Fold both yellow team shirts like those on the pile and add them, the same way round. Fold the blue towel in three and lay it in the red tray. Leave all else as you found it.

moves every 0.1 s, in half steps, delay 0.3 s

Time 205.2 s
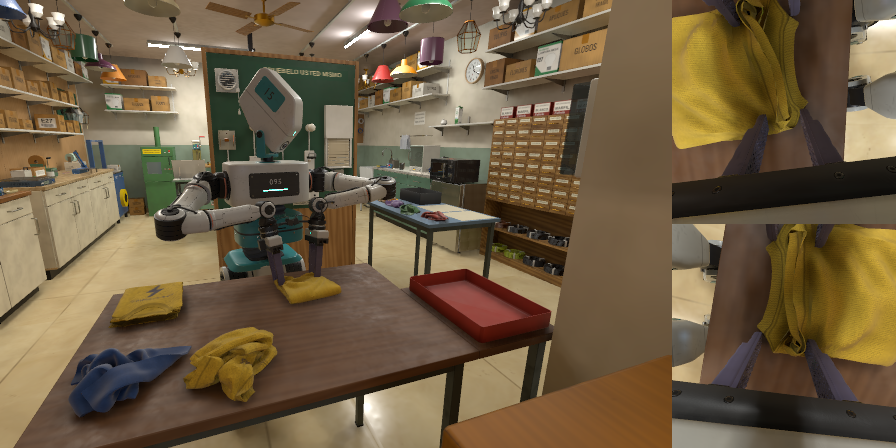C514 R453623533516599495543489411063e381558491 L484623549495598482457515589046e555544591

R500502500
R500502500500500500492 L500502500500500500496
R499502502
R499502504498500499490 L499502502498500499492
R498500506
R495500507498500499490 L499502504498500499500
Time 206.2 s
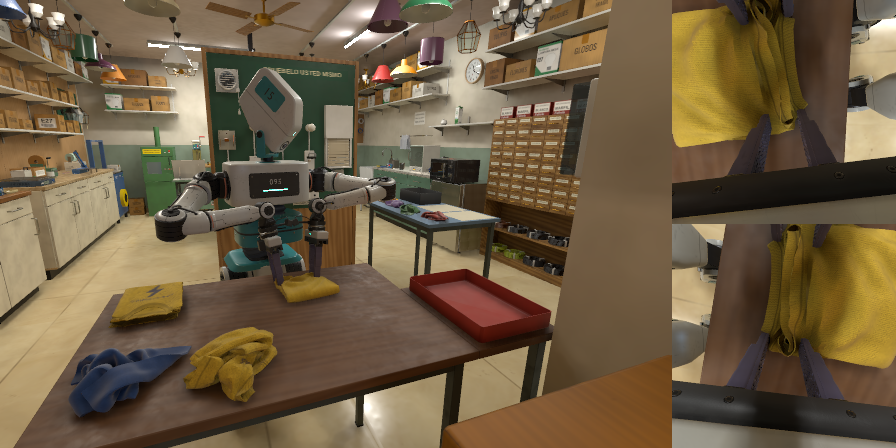C514 R452623533517598493543486411043e382559491 L484623549496598480457517589038e555544591

R498502506 L499500504498500499500
R497500507498500499495 L499500504498500499497
R495500507496500499500 L499500504
R496502505 L499500504498500499500
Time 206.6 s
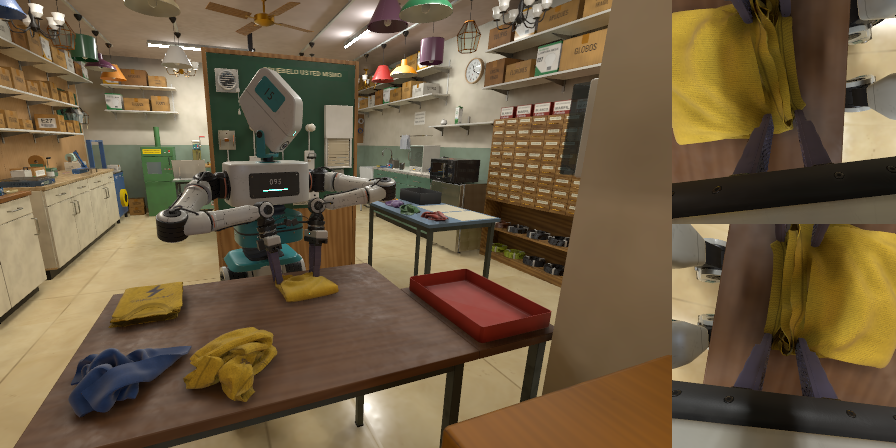C514 R452623534518598491543484411035e382559491 L483623550497598478457518589032e555545591

R499502504498500499500
hold
hold
hold
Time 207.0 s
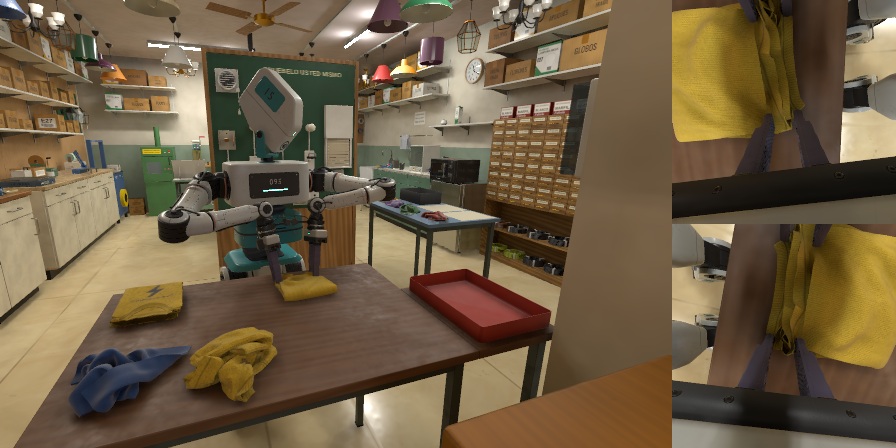C514 R451623536519597489542481411030e383560491 L483623551497597477457520588029e555545591

L500502500
R501504498499500502492 L501504498500500500493
R501504496
R502502494498500499490 L501502496498500499490
R503502493 L502502494
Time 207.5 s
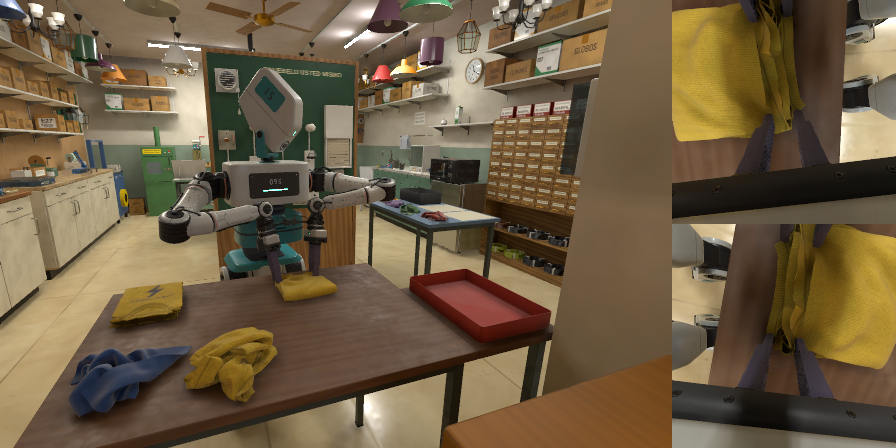C514 R451623536519597488542481411031e384560491 L483623551497597477457520588029e555545591

R502502494498500499490 L504500495499500497494
R502502494498500499500 L504500495
R502504494498500499495 L502502494498500499496
R502504494498500499500 L502502494
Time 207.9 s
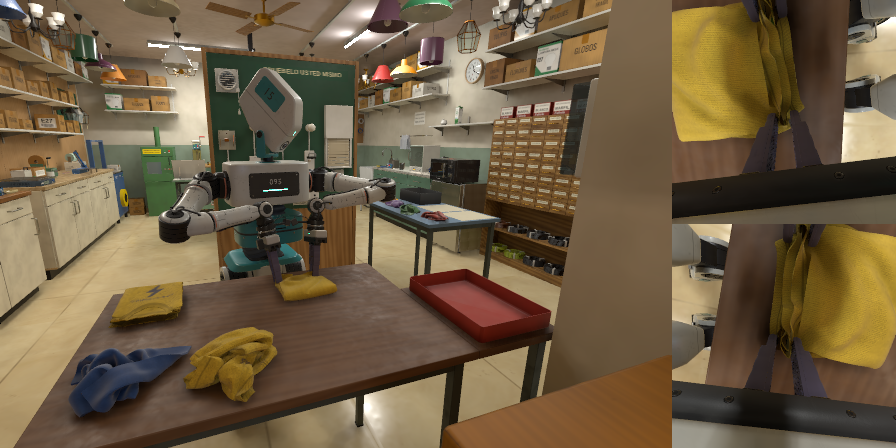C514 R451623535520597487542479412015e384560491 L483623550498597476458521588014e555545591

R502504494497500501500 L504500495
hold
L501502496
hold
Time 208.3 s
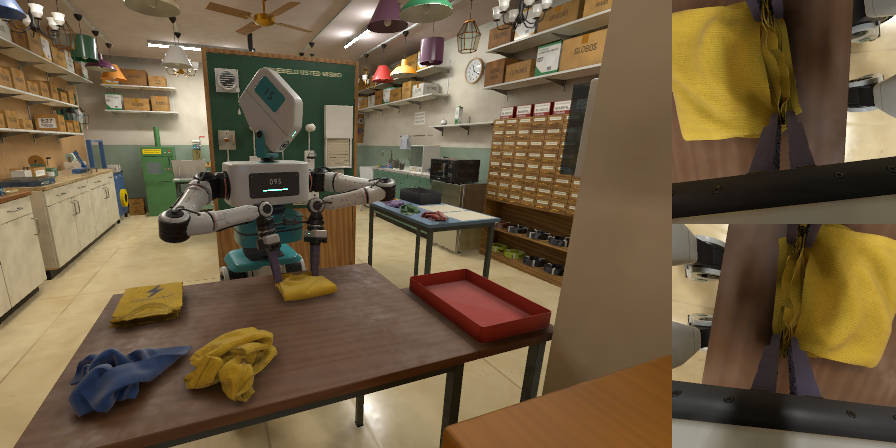C514 R452623534521597486542478412013e384559491 L484623549498597475458522588010e555545591

R499504497500500500494 L500502500500500500497
hold
L500502500500500500505
R501504498 L501502498500500500507
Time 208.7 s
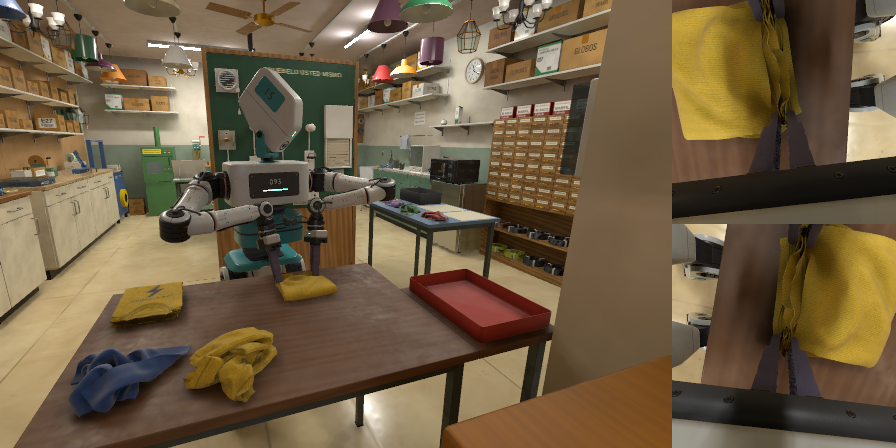C514 R452623534521597485542478412013e384559491 L484623549498597475458522588010e555545591

hold
L502502501
hold
R500500500500500500500 L500500500
hold
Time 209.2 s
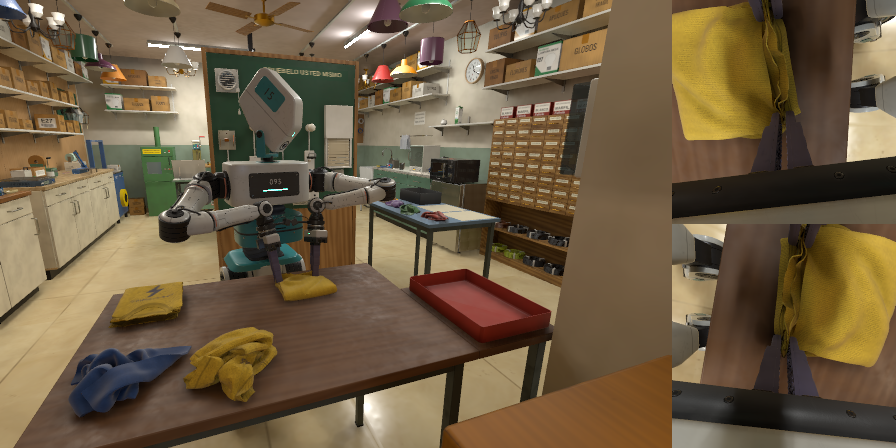C514 R452622534521597485542477412010e384559491 L484623549498597474458523588007e555545591

hold
hold
hold
R500504500500500500495 L501502498500500500490
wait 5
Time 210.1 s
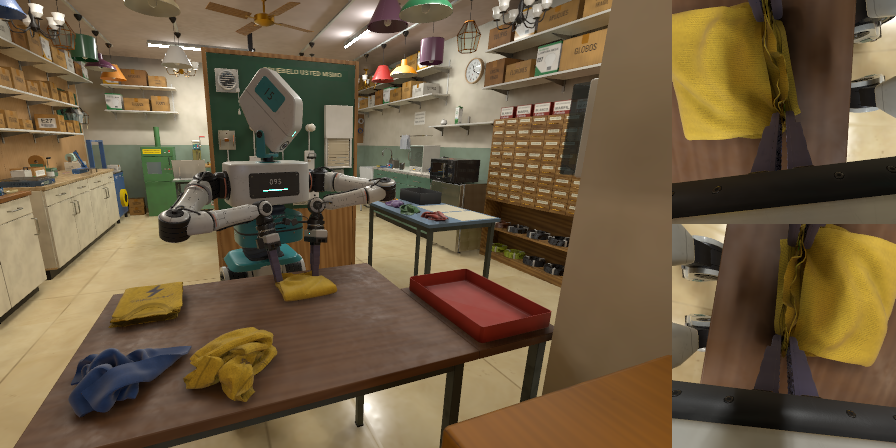C514 R452622534522596485542477412009e384559491 L484623549498597474458523588007e555545591

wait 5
R501498498501500503500 L502496501
R501492496 L503488499
R502480494 L504478495502500501500
R504468491501500503500 L504466491
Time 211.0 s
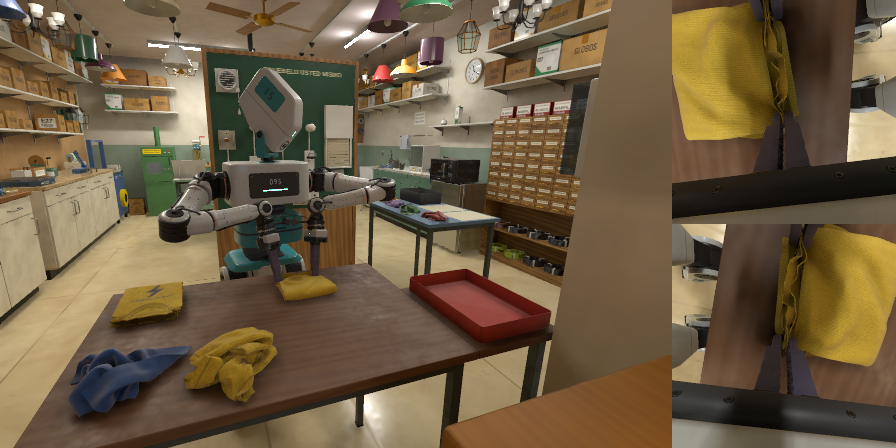C514 R452621534522596485542477412008e384559491 L484622549498597474458523588004e555545591

R504460489 L505456487
R507456488 L505454487
R507456488 L504454489
R504460489502500501500 L506458489503500499500
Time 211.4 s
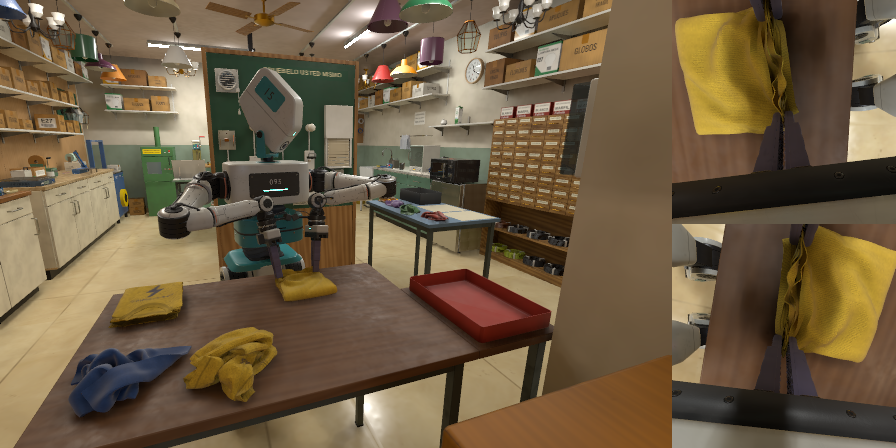C514 R453615532520597486542479412008e384555490 L485615547498597475457522588004e555540592

R504468491 L505468491
R503478493 L503478493
R503488497 L501488498
hold
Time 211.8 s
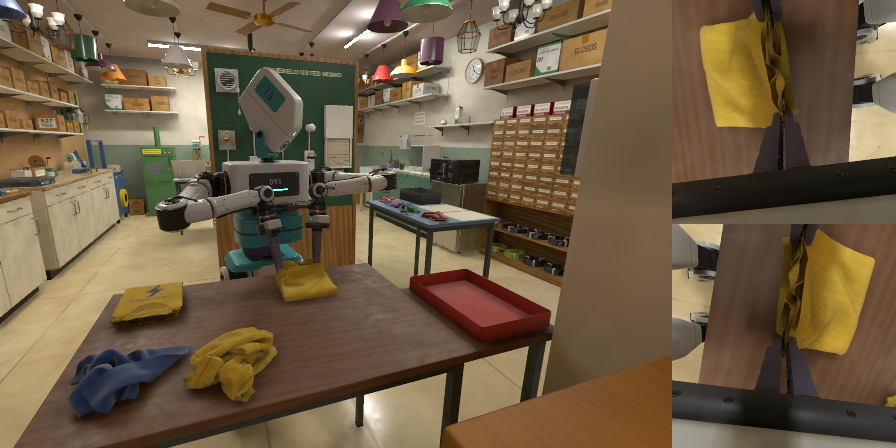C514 R454607530520597487542480412008e384550489 L486606545498597476457521588004e555535592

hold
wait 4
R501494496501498503500 L502492494504500501500
R504484489505498504500 L505482487506500502500
R507470481507500503500 L508470478505500504500
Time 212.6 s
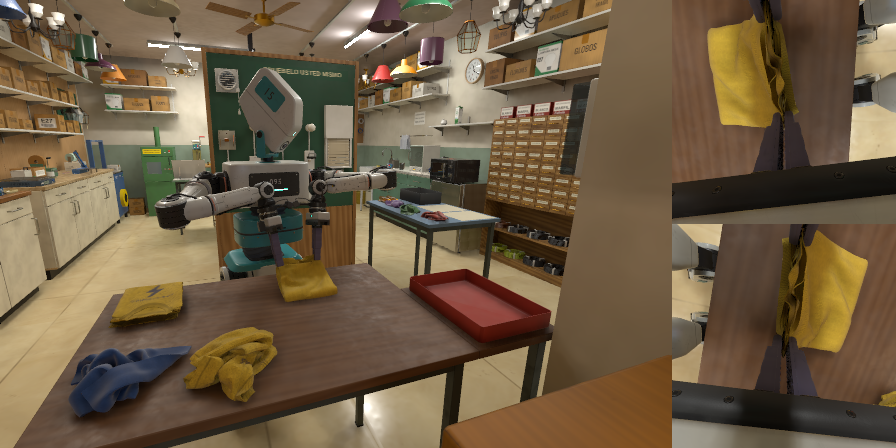C514 R454605529520597487542479412008e385549489 L486605544498597476457521588004e555534592

R510458474507500503500 L511460472505500504500
R511450470506500502500 L511450470507500503500
R511446470505500504500 L511446470507500503500e492468493
R509446471505500504500 L510448474506500502500
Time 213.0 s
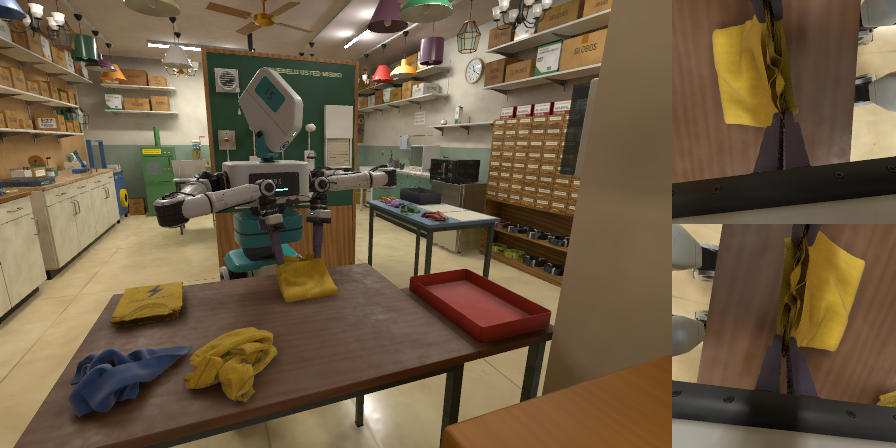C514 R455600526518598491543484411008e383546489 L487600541496598480457517589004e555532592

R509448476505500504500 L507448481506500502500
R506452479506496502500 L502450490506496502500
R503452482506494502500 L496452494505494504500
R496452483505492504500 L489452494505492504500
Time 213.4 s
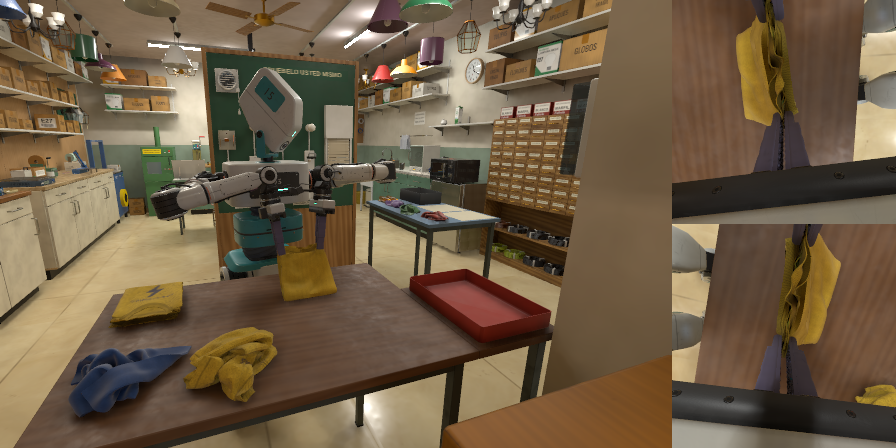C514 R458589520515599495543489411008e383540489 L489589535494599485457511589004e553526590

R492452482505492504500e493464502 L488452493507492503500
R487454482505492504500e486456503 L484454492507492503500
R487456484507492503500e483460504 L479456492506492502500
R483462487507492505500e483466504 L479462492506492502500
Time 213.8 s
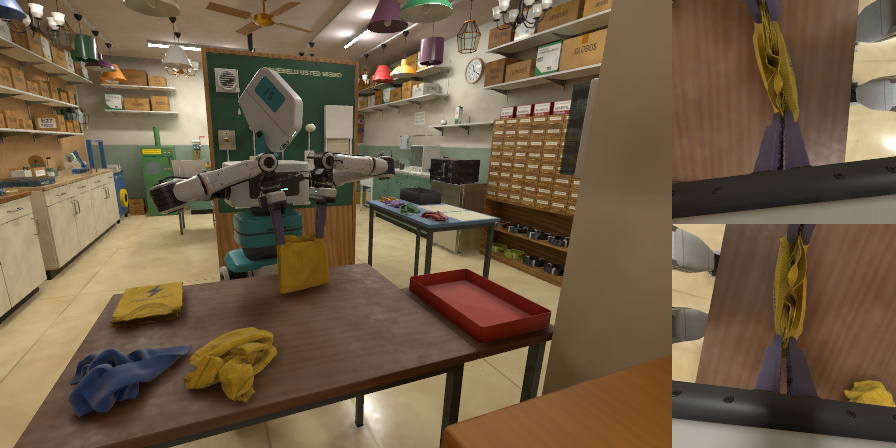C514 R458578516513599500548494412008e383534489 L488578533492599488452506588004e551521588

R481466489505492504500e479466505 L477468493505492504500
R476474491504490501500e479476505 L472474496503490503500
R471478493502488501500e470478506 L465478497502488501500
R464480493500486500500e463478508 L455480500500486500500
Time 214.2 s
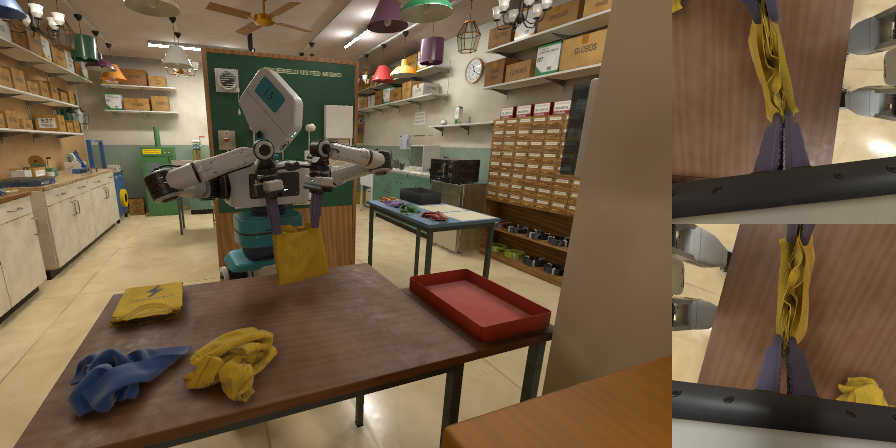C514 R454569513510599505553499415008e379526490 L484569532491599493447501585004e546516583

R458482493500486500500e459486508 L445482503500486500500
R452482493501486503500 L439482509500488500500
R449484494501486503500 L436484510500488500500
R449486494500486500500e453494510 L436486512499486502500e462468482
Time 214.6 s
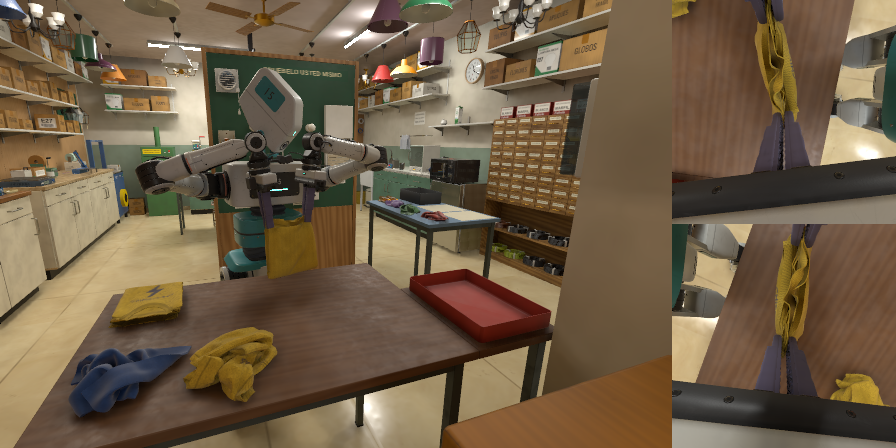C514 R448564511510599507560500420008e370522491 L475564531491599493439500579004e540511579

R451486494500486500500e449486515 L436488512499486502500
R457488495499488502500e459490512 L444488513500488500500
R463492497501488503500 L453490510502488501500
R473494498502486501500 L466494506501486503500
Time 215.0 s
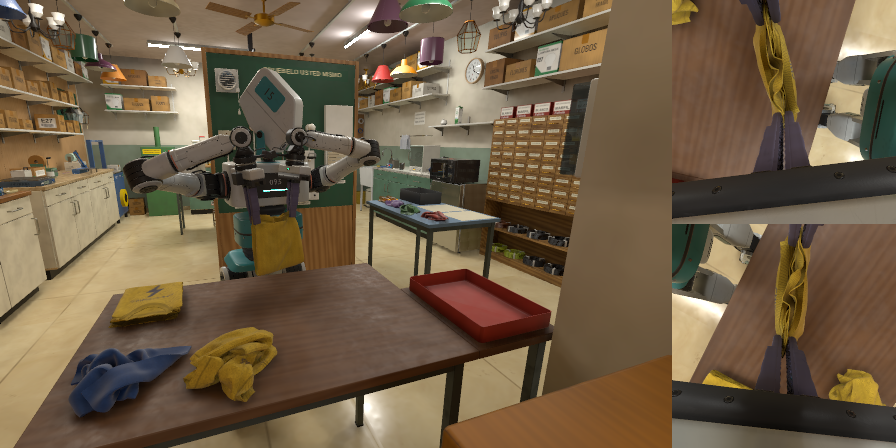C514 R438561510509599508567500426008e363522493 L463561533491599492433500574004e534506575

R484496498500486500500 L477496504499488502500
R492498499 L490498503500492500500
hold
hold
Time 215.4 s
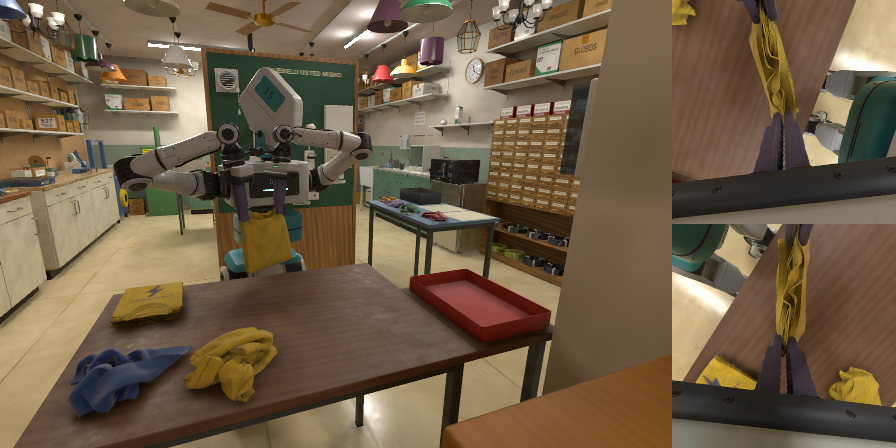C514 R429559509508599510575501434008e355522495 L452559536492599491425500566004e526501571

hold
L500500500
hold
hold
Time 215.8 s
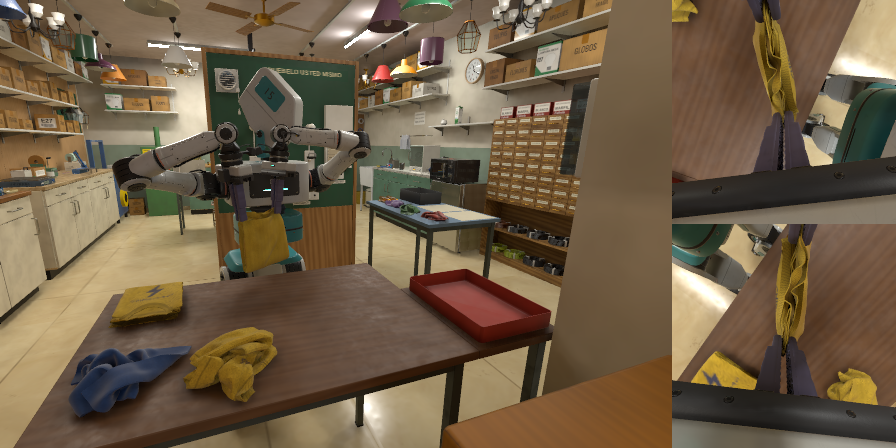C514 R429559509507599509576501435008e355522495 L451559536492599491424500564004e525501571

B499500500
B490500500
B476500500
B461500500
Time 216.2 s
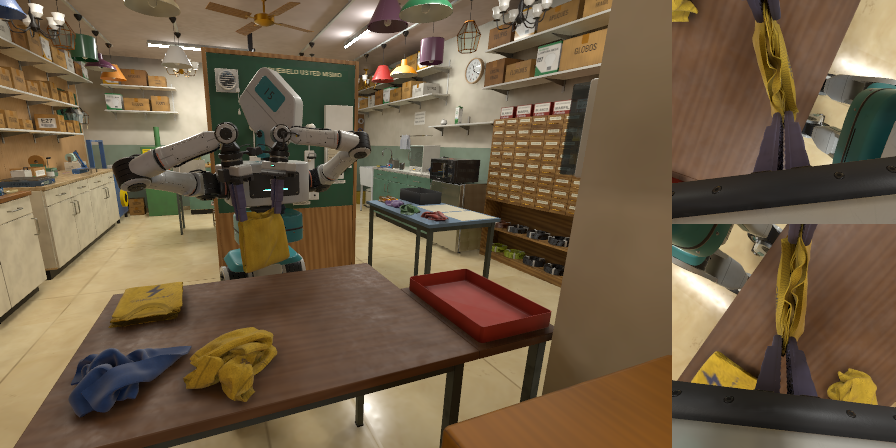C514 R429559509507599509576500435008e355522495 L451559536492599491424500565004e525501571

L496498505498500499500 B453500500
B454500500
B463500500
B479500500
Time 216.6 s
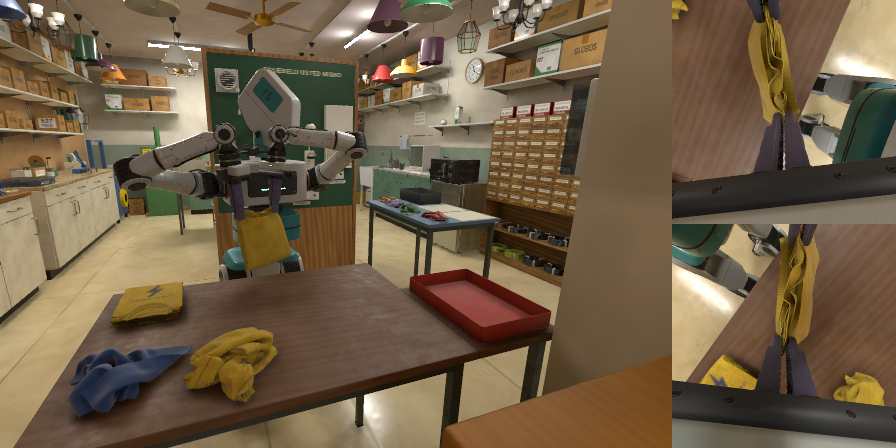C514 R425559517507599510576501435008e351522503 L447559544492599491424499565004e521501579

B494500498
B502500493
R501502496502498501500 B503500486
B501500478
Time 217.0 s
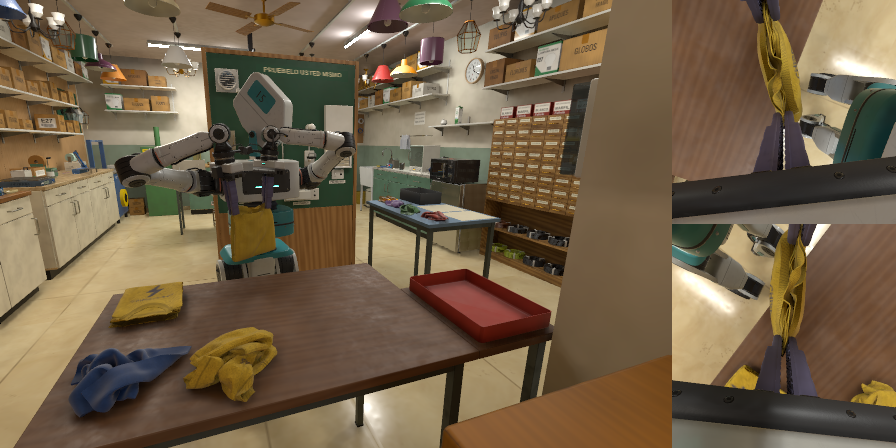C514 R416559532508599509576500435008e342521517 L438559559493599490424501565004e512500593

B499500471
B499500464
B500500457
R498500499 B500500451
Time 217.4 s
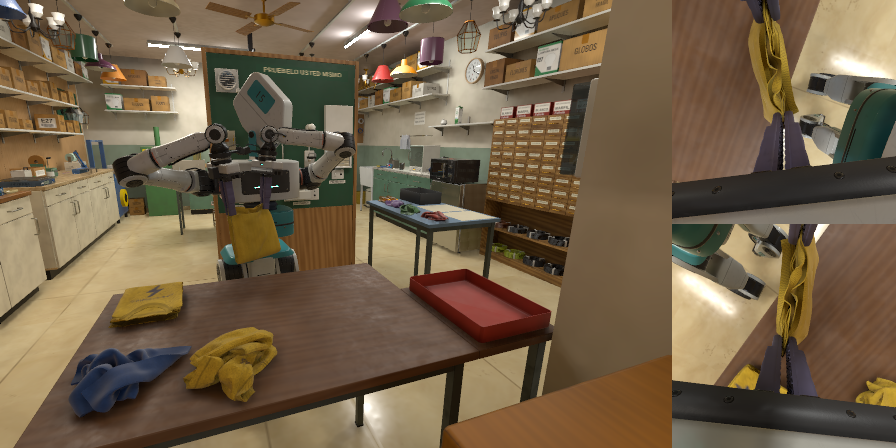C514 R412559531508599510573501432008e336522521 L435559556492599491427500568004e510501587

B500500445
B500500439
R499500502500502500500 B500500434
B500500430
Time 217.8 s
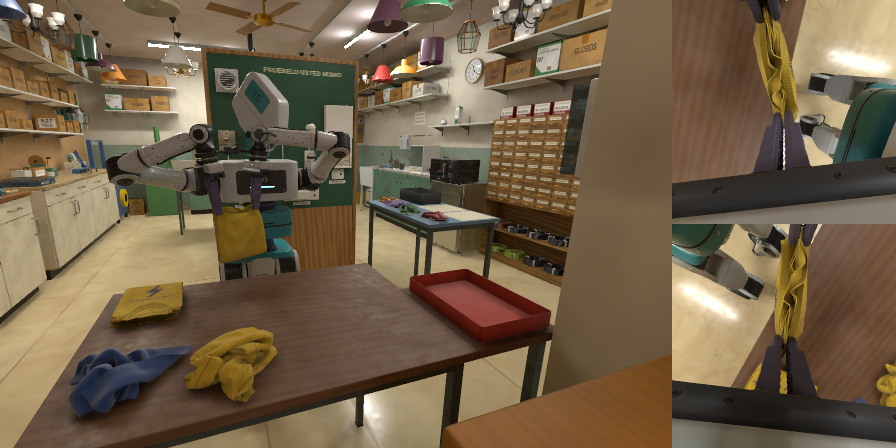C514 R398559532509599508563501423008e321522534 L425559554491599492437500578004e503501573

B500500426
B500500423
B500500421
B500500419
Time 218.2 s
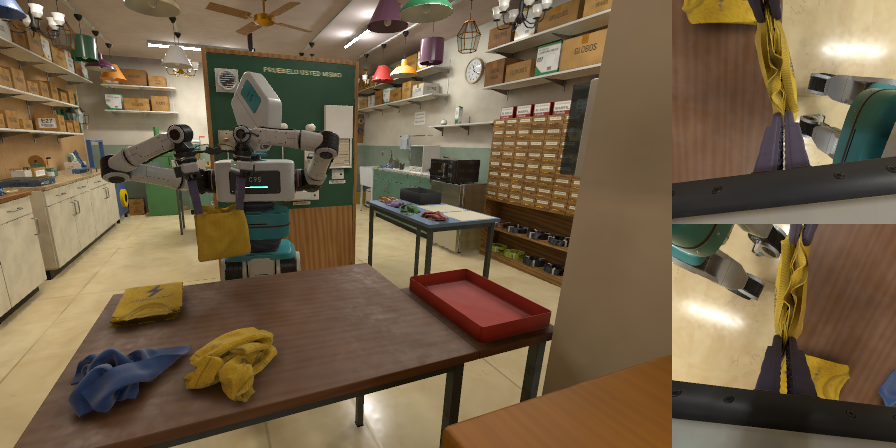C514 R379559537511599506546501411008e303522556 L410559553489599494454500589004e490501556

L499500502 B500500417
L499500502500502500500 B500500416
B500500417
B500500418
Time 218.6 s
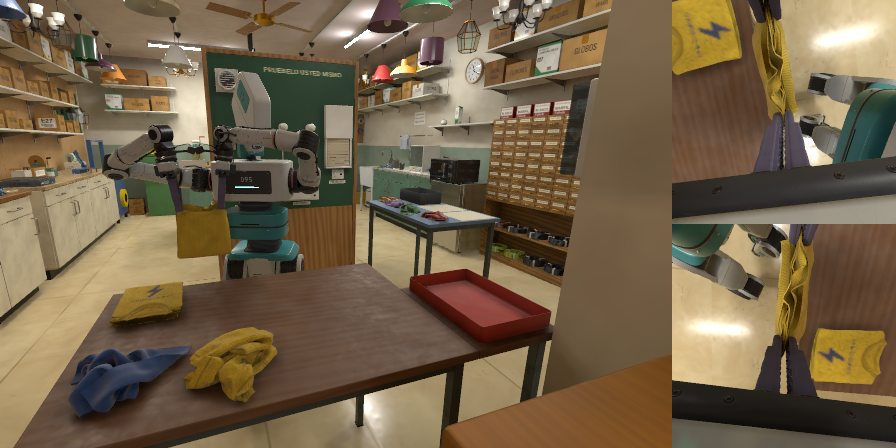C514 R361559547512599504526500403008e292522577 L394559556489599497474500596004e475501543

L500498500 B500500419
B500500421
B500500424
B500500428
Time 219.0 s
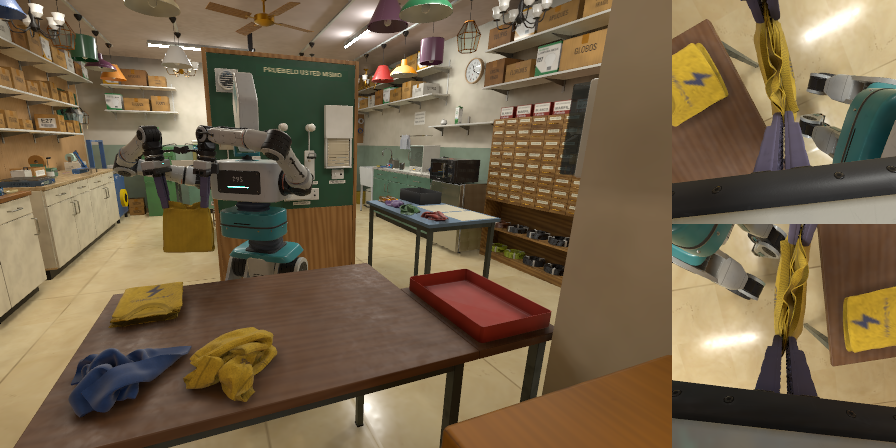C514 R340559565512599500498500400008e282522618 L375559565488599500503500600004e446501529

B500500432
B500500436
B500500441
B500500447
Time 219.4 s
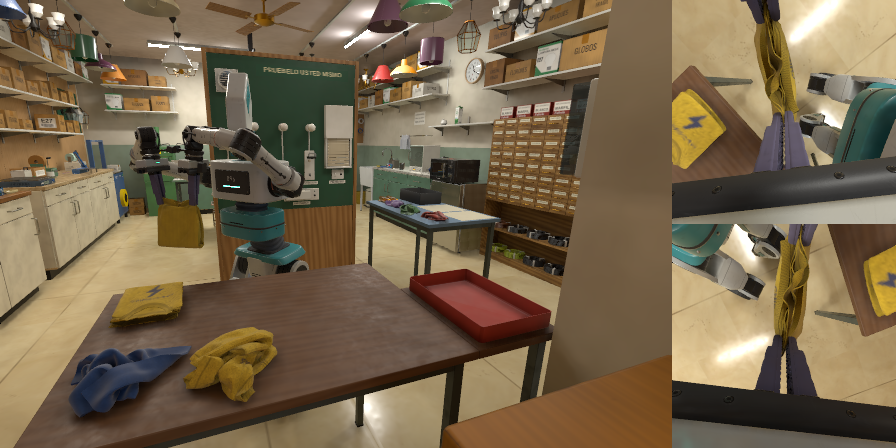C514 R329559582512599498478500403008e282522641 L363559574489599503523500597004e428501525

B500500454
L501500498 B500500460
B500500467
B500500474
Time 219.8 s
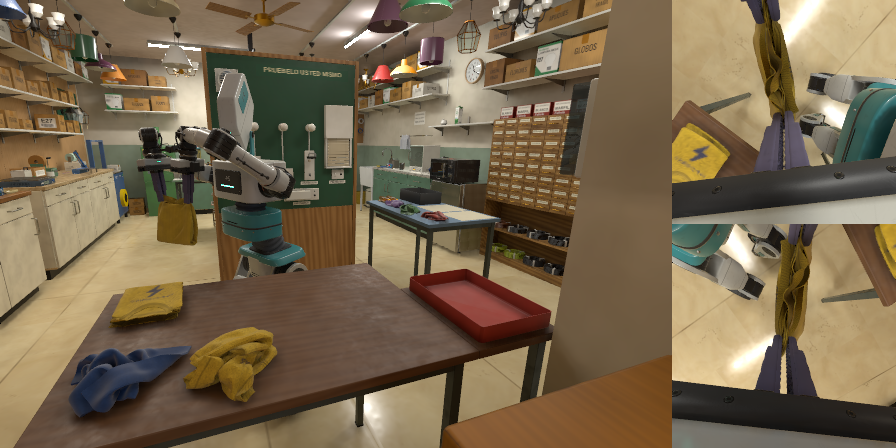C514 R321559600511599495459500409008e288522669 L353559586489599505541500591004e406501524

R501498498 B500500481
B500500488
R501500498 B500500496
B503500506
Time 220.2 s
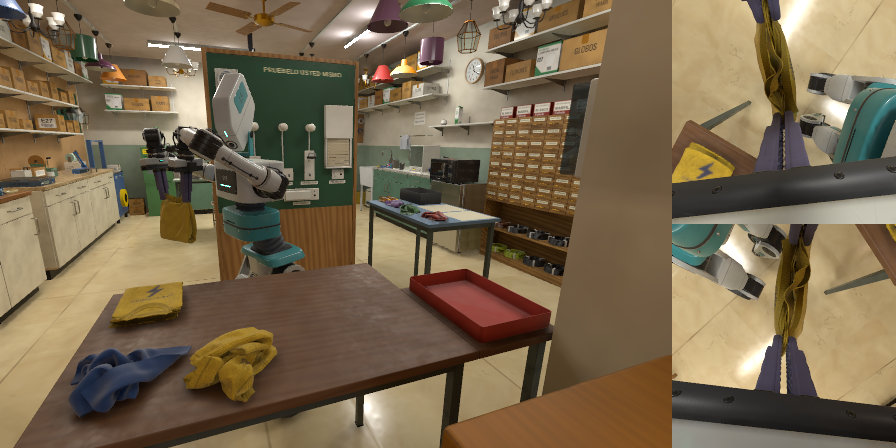C514 R319559609511599494451501413008e292522679 L349559591490599506550500587004e397501525

B507500516
B511500527
R499500497 L501502496500498500500 B516500537
B520501546
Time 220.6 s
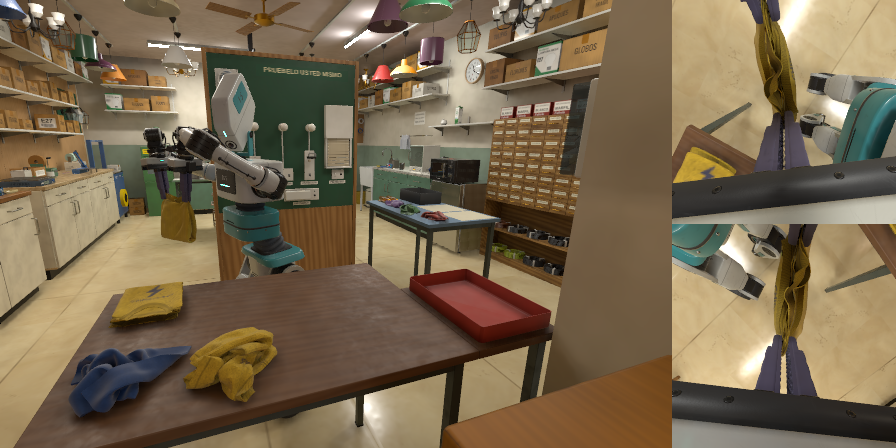C514 R318559608511599494450500413008e290522676 L349559591490599506550500587004e397501524

R499500497 L499500497 B524501555
B526501562
R501500498 B529502568
B531502573
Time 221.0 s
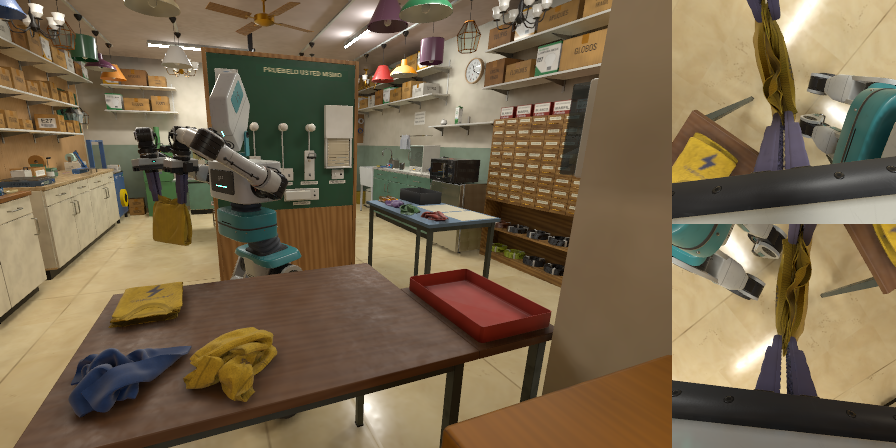C514 R316559592512599496461501408008e279522653 L348559578489599504538500592004e406501517

R501500498500498500500 B533502577
L501500498 B533503579
B534503579
B533502578
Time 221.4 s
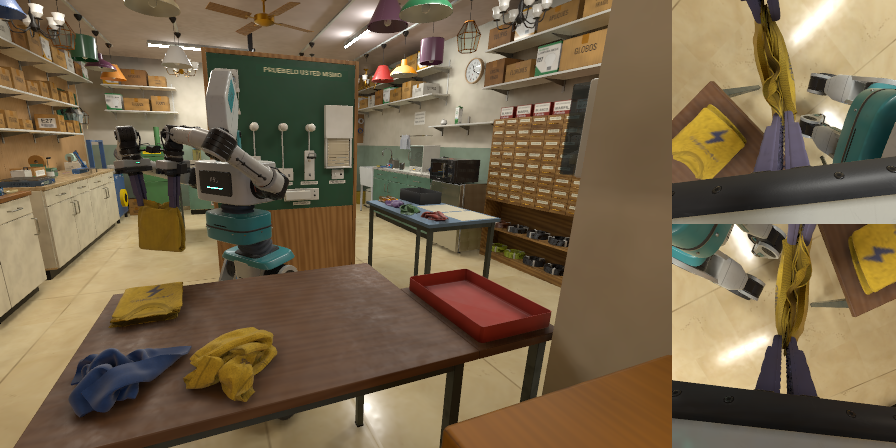C514 R317559562512599498481501402008e267522613 L351559556488599502518500598004e421501508

B532502576
B530502572
B528502566
B526502559
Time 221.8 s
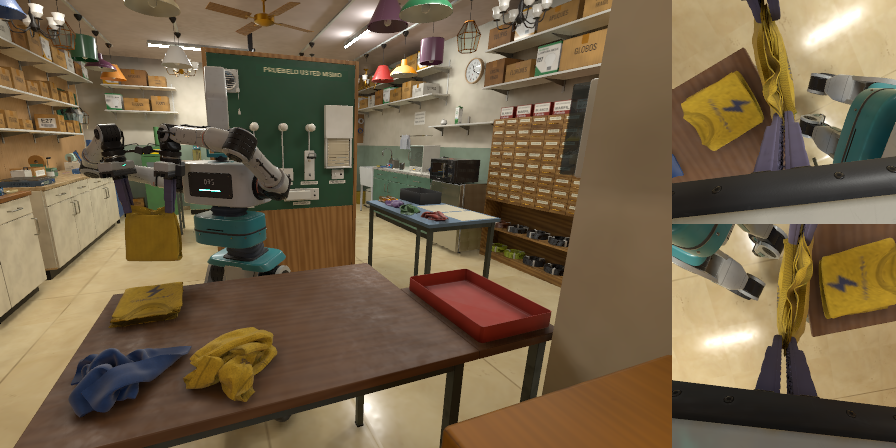C514 R325559530512599502506501400008e265522569 L360559532488599499494500600004e439501503

B522501552
L499500502500500500500 B518501544
B514500534
B510500524
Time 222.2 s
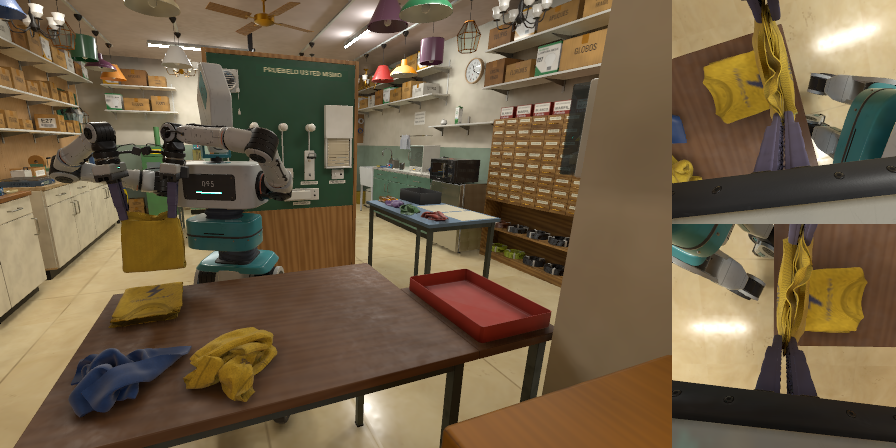C514 R336559509512599504523501403008e269522541 L370559517488599497477500597004e451501501

B506500513
R497500503
hold
hold
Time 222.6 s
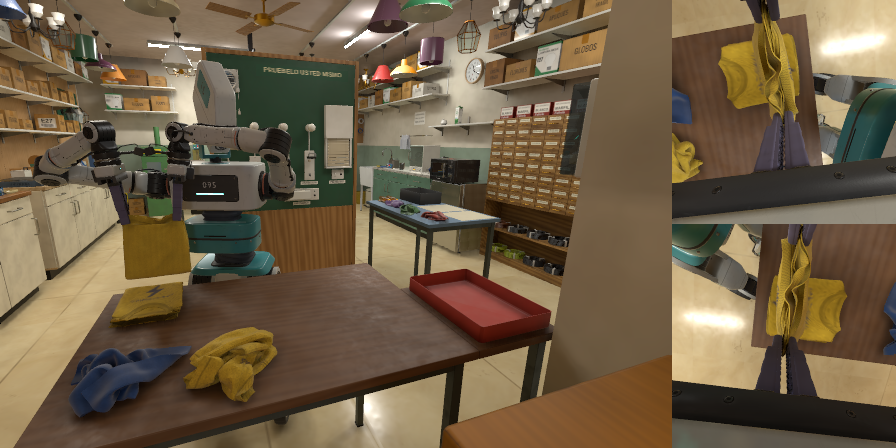C514 R345559496511599505534501406008e275522520 L378559508489599496466500594004e460501502

hold
hold
hold
hold
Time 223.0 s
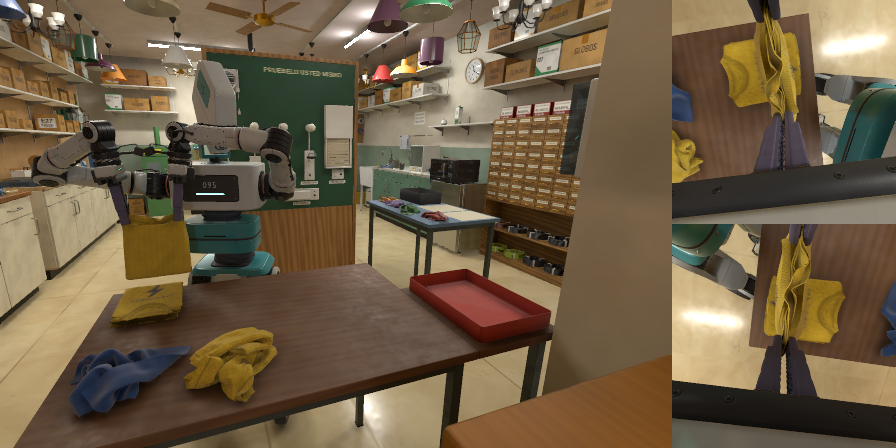C514 R345559496511599505534501406008e274522520 L378559508489599496466500594004e460501502

hold
hold
hold
hold
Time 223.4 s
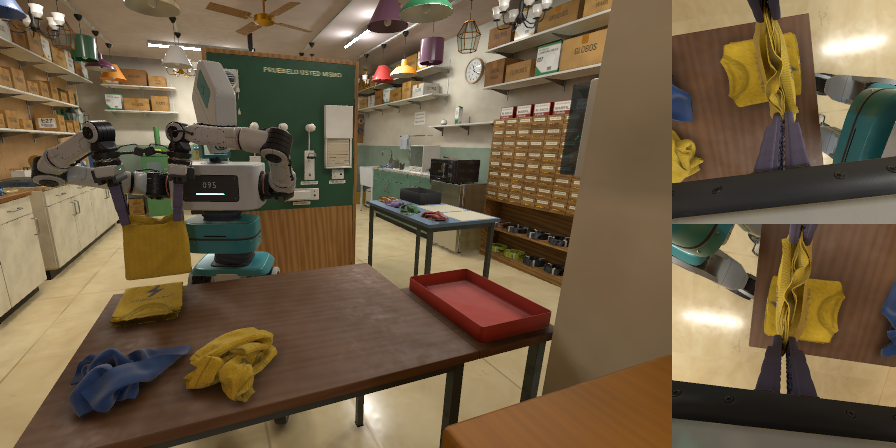C514 R345559496511599505534501406008e274522520 L378559508489599496466500594004e460501502

hold
R497502501 L497504503
R492508504 L492508505
R485514507 L485514507
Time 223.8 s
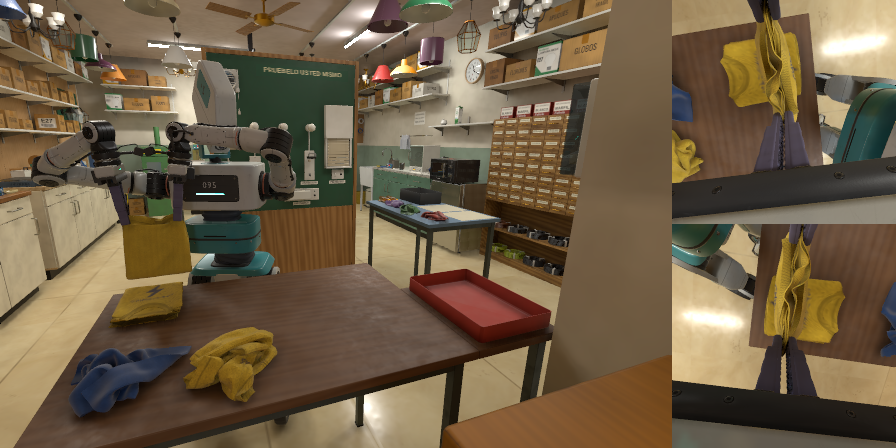C514 R345559496511599505534501406008e274522520 L378559508489599496466500594004e460501502

R481518510 L479518509
R478520513 L479522511
R476524512 L478524513
R477526511 L476526512
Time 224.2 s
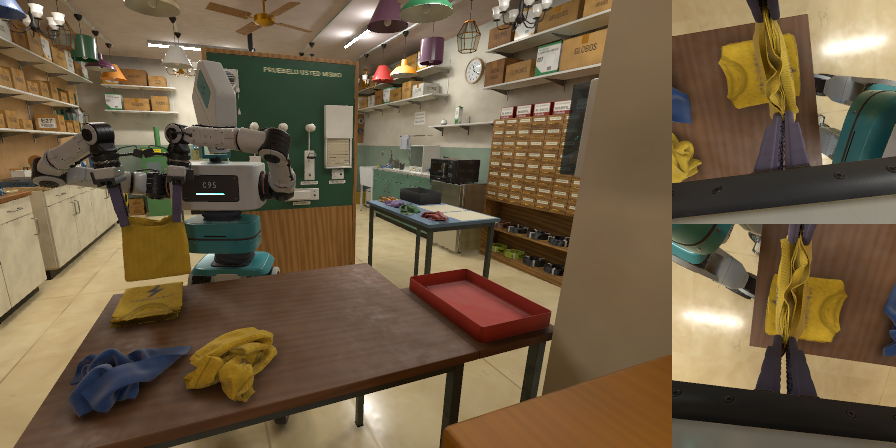C514 R343561497511599505534501406008e272524523 L376561509489599496466500594004e457501501

R479526511 L479526511
R484524509 L485524507
R490522505500498500500 L490522505
R496520500 L496520500502498501500
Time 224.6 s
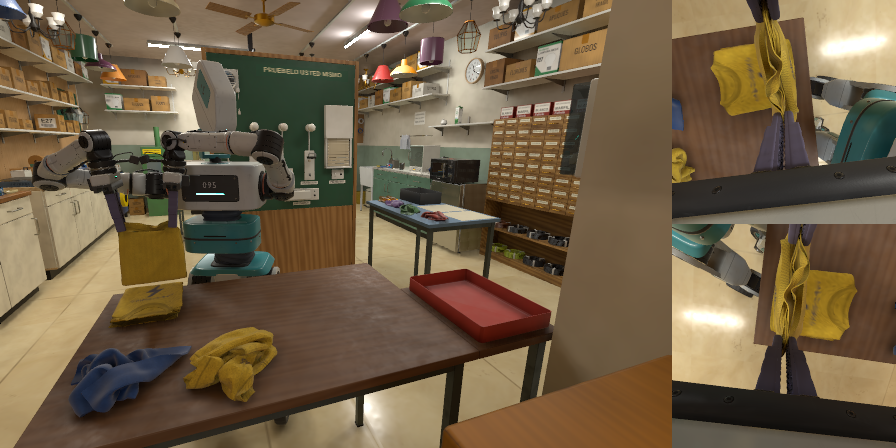C514 R338567499512599505534501406008e267527528 L371567512489599496466500594004e452503500

R501518498502500501500 L501518498
R502516494 L502516494504500501500
R504516491504498501500 L504516491
R505516487 L505516487504500501500
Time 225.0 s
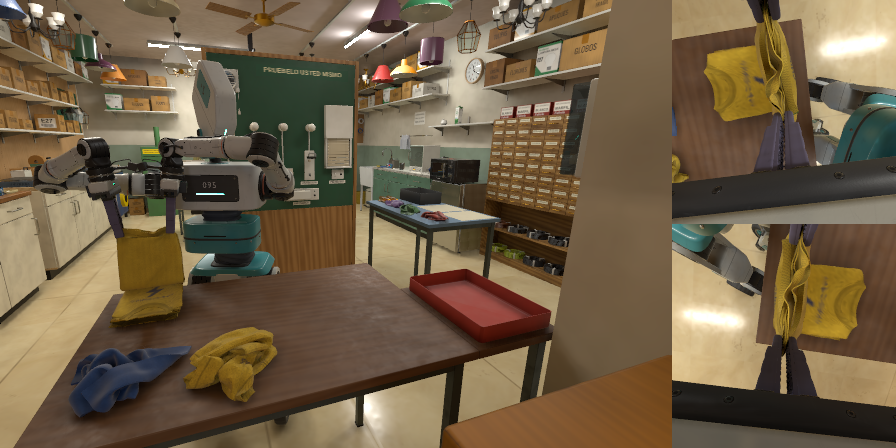C514 R336571500512599505535501406008e266530530 L369571512489599496465499594004e450505499

R506518485503500503500 L506518485
R508524478505500504500 L508524478507498503500
R511530470509500504500 L513530471511498504500e530532488
R516534457513500505500 L518536458512500507500e537536488
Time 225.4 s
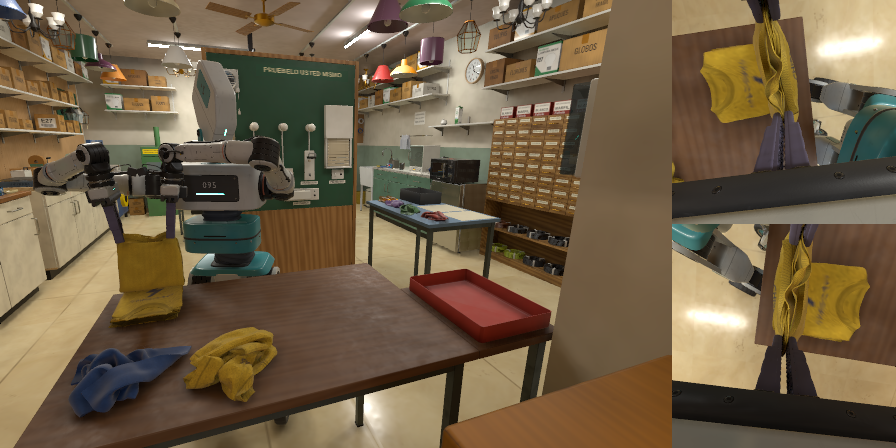C514 R337575498511599507535503406008e267531527 L370575510488599499466497594004e452508497

R522538448513498505500 L519538449512500507500
R522538446511498504500 L522538446513498505500
R521534450511498504500 L521534450511498504500
R515526461511500504500 L515526461511500504500
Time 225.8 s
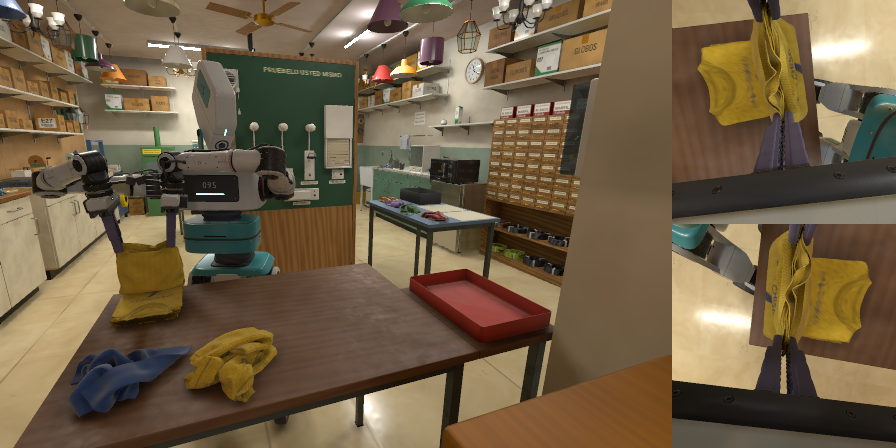C514 R340582490507598516535512407008e275533517 L373582503484599507466488593004e460516495

R509518476511500506500 L510516474511500504500
R505508487 L504508489
L501502498502498501500
hold
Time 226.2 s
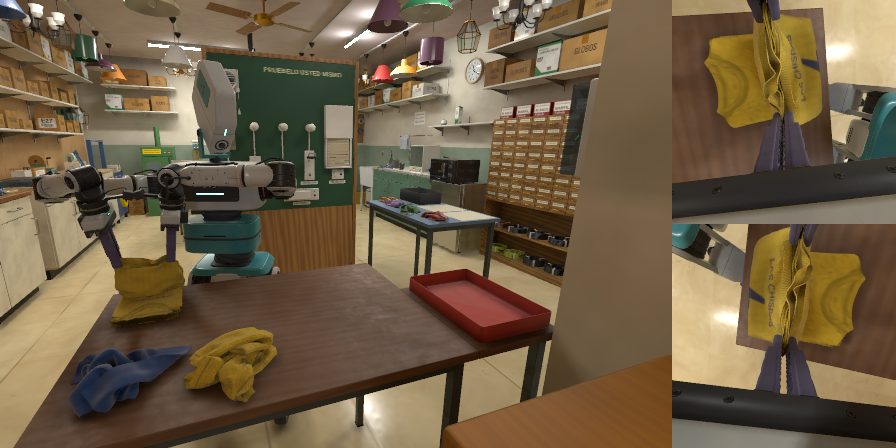C514 R344588481504597525534523409008e284535509 L377588493481597516466478591004e464525493

hold
R500500500
R501502498504500500500e503492499 L501502498502500501500
R502508494508500501500e514488490 L504508495506500502500
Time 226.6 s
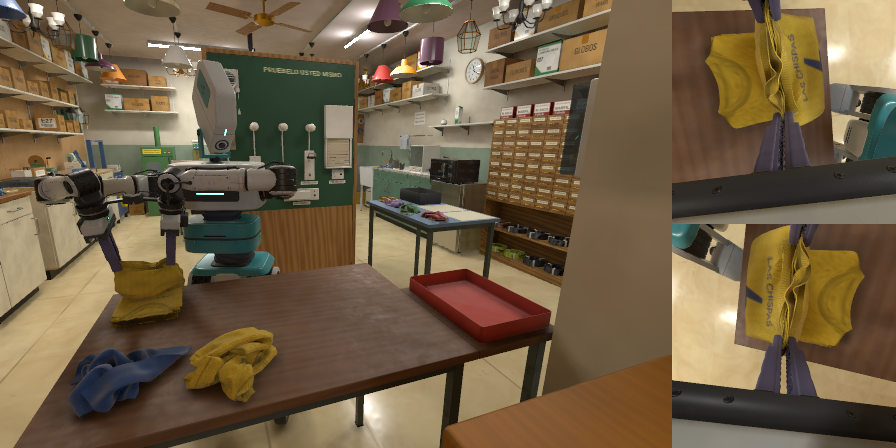C514 R344589480503596526534524409008e284535508 L377589492480596518465476591004e465525493

R507516488511498504500e526492482 L507516488511500504500
R510526478511498506500e534498477 L510526478513500505500
R513536471511500504500e543508471 L513536471511500504500
R517542466511500504500e552508468 L515542467511500504500
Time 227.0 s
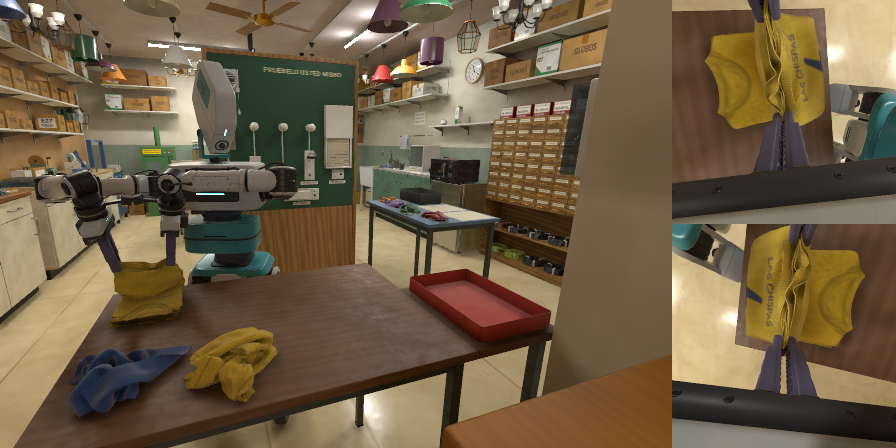C514 R345590479502595530534527410007e287534506 L377590491479596521466473590004e466528493

R517544466511498504500e555500472 L515544467511498504500
R514542469509498505500 L516544470511498504500
R510538474509500505500 L512538474511500504500
R510536480509500504500 L508536479509500504500e496520499
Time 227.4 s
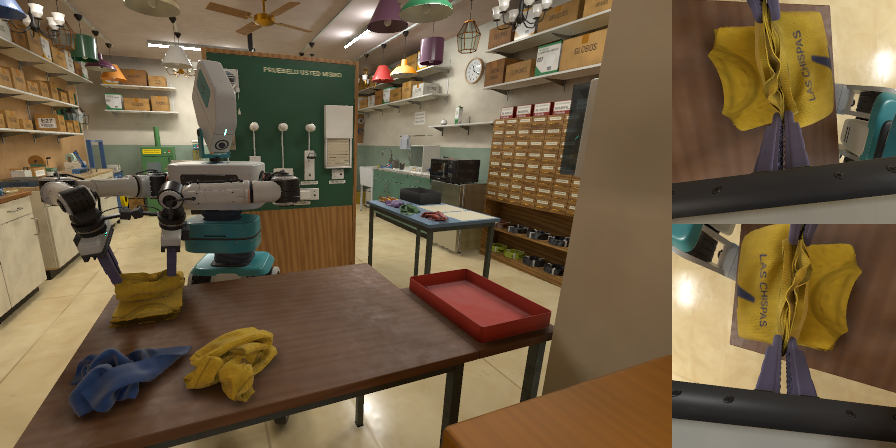C514 R348598473498592539534537413007e298535500 L380598485476592530467463587004e467536492

R508536484507500503500 L508536484507500503500e497520501
R507534486506500502500 L507532486506500502500
R507530488505500504500 L506530489506500502500
R503526493507498505500 L504526491506500502500
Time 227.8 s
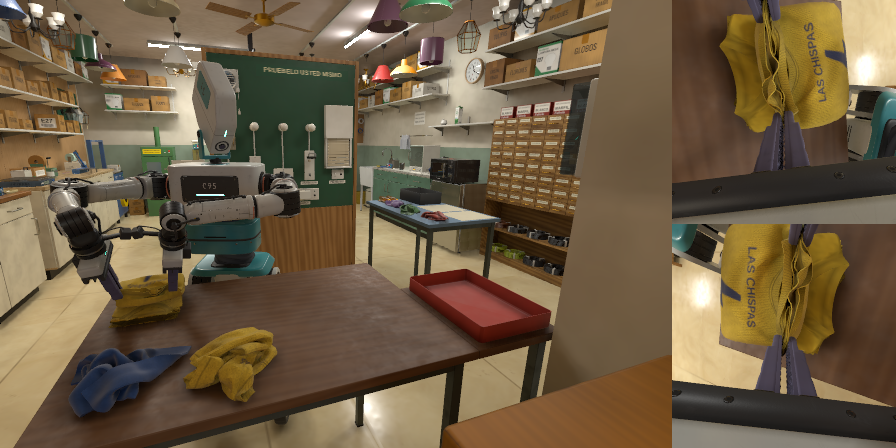C514 R350607467496589546533544417007e309539495 L383607480473589537468456584004e466542492

R502516494506498502500 L503514493506500502500
R501514496 L503510497
hold
hold
